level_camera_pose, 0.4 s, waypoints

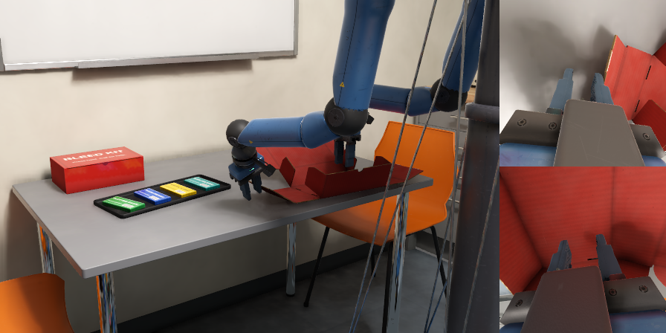R 303 455 1677, 1 100 -1, -54 1 84, 39. L 5 496 1495, 14 88 46, 78 -39 50, 29. Base. Camera 1265, 0 27 96, 100 0 0
R576614669501600499446501584039 L501624624514588546578461550029 B500500500

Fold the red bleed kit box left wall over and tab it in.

R576614669500600499446501584039 L504619627531576557567440544066
